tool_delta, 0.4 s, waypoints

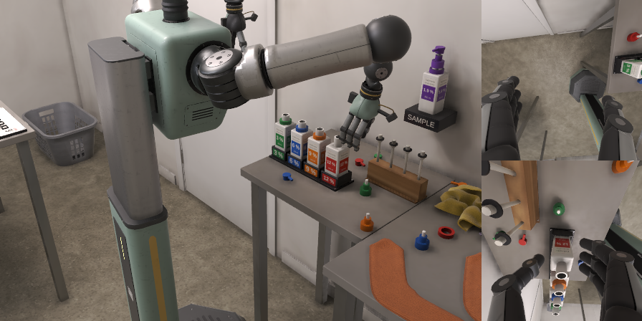R 325 688 1365, -14 98 14, -65 1 -76, 56, tips 0 -38 145, 23 37 147, 0 36 147, -23 36 147. L -35 563 1847, 0 100 0, 48 0 -88, 126, tips 0 76 145, 23 -74 147, 0 -74 147, -23 -74 147. Base. Camera 1720, -2 48 88, 100 3 0

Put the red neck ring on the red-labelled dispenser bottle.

R649521501500510500499t500500500i500500500m500499499r500500500 L500500500500500500500 B500500500
